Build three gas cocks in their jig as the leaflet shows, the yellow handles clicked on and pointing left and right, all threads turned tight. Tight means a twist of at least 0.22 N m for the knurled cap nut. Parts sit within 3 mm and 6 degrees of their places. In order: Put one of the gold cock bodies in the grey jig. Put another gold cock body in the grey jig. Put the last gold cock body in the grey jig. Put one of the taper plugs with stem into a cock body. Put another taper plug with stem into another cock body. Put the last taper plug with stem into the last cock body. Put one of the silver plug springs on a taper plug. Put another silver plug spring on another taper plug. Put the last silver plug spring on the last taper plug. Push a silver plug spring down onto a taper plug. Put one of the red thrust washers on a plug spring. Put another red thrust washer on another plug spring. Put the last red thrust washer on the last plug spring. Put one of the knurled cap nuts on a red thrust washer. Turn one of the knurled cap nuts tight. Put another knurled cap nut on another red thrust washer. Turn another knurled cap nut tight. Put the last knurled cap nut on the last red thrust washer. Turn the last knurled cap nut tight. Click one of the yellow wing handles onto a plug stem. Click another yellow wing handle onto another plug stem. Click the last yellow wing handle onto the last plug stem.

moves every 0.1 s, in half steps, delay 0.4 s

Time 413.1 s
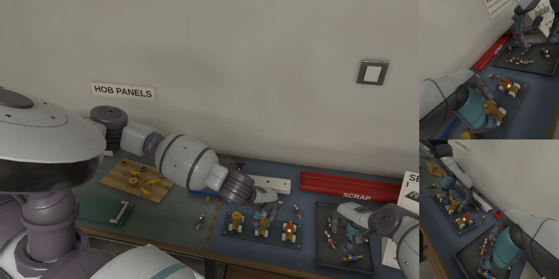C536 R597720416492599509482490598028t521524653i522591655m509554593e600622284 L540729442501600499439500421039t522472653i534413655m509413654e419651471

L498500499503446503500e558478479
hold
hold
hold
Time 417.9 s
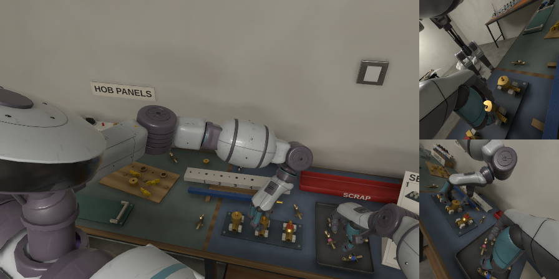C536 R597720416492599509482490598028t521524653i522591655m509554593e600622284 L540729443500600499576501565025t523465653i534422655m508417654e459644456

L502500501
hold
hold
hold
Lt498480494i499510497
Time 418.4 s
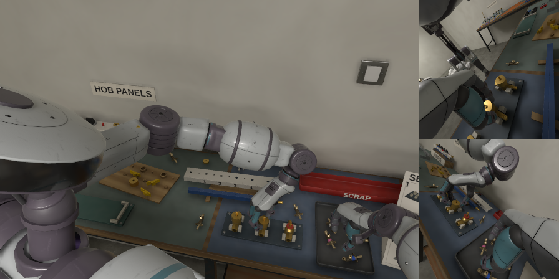C536 R597720417492599509482490598028t521524653i522591655m509554593e600622284 L540729443500600500581500558025t523465653i534422655m508417654e461643454

L503502497500498500500t499491498i499505499m500505499
L504502495500494500500t501500500i500499500m500501500
L503502497500486500500t500501500m500499500
L503504497500470500500
L503504499501434498500t500501500i499499500m500499500e457514526
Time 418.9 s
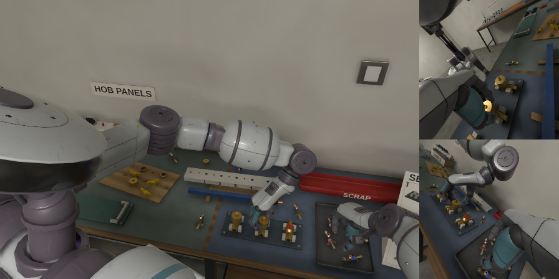C536 R597719416492599509482490598028t521524653i522591655m509554593e600622284 L540729443500600500581500558025t522464653i534423655m508417654e461643454

L501502498501398498500t500501500i499499500m500499500
L497502501499380497500t500505500i499495500m500495500e396520554
L497502501497376497500t499505500i499492499m500494499
L497498501497380497500i499492499m501496500e374504554
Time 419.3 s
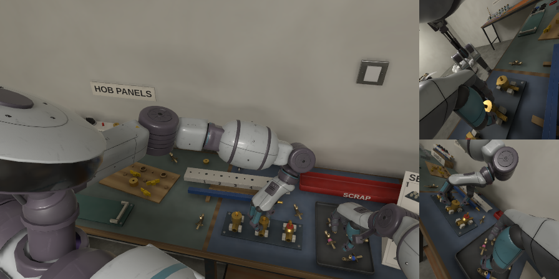C536 R597720416492599509482490598028t521524653i522591655m509554593e600622284 L540729443499600500575500567029t522466653i534421655m508415655e460644455

L497500497497384497500i500496500m501500500
L497498497498398495500i501500500m501503500e393486538
L497498497498412495500
L499496497498420495500i500502500e434464523
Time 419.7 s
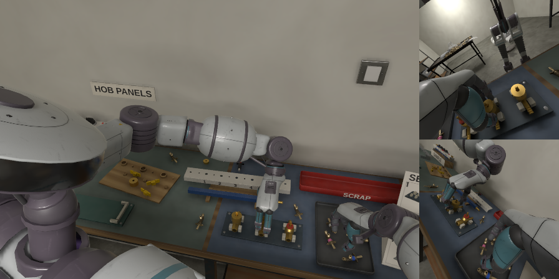C536 R597719417492599509482490598028t521524653i522591655m509554593e600622284 L540729443499600502506498600037t522470653i534415655m508411655e442647465

L499500497497428497500e458444517
L499500497499440497500
L501498498499448497500e493436508
L499502497499452497500
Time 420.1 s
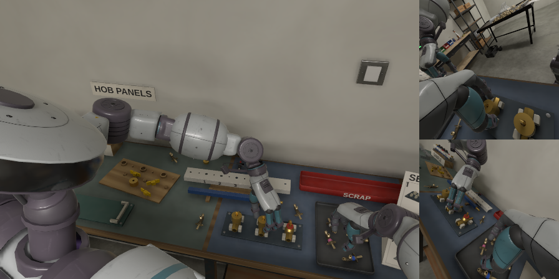C536 R597719416492599509482490598028t521524653i522591655m509554593e600622284 L540729443498600502438498578040t522472653i534411655m509412655e421644473

L498498499499454497500e490476504
L500500496501452498500e473534502
L500502496500446500500e461584499
L500498500501442498500
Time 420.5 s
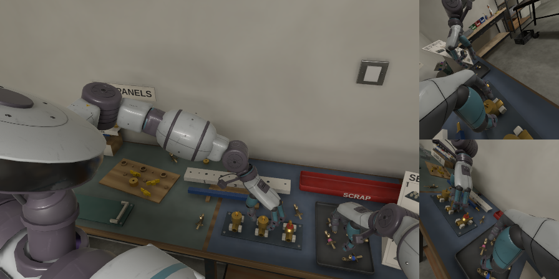C536 R597720416492599509482490598028t521524653i522591655m509554593e600622284 L540729443499600500410499543039t522472653i534413655m509412654e416632475

L501498503501458498500
hold
hold
hold
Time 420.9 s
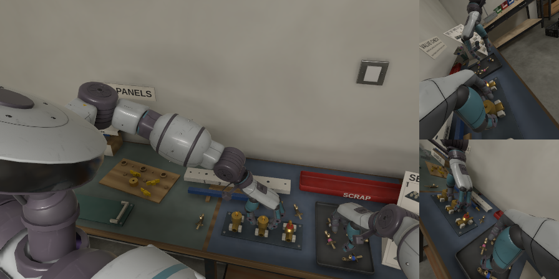C536 R597720416492599509482490598028t521524653i522591655m509554593e600622284 L540729442499600500400499509039t522472653i534413655m509412654e412636475

L500500500500502500500i500501500m500501500
L500500500500504500500t500496500i500505500m500505500
L499500502500514500500
L499500502500526500500t500496500i500506500m500505500
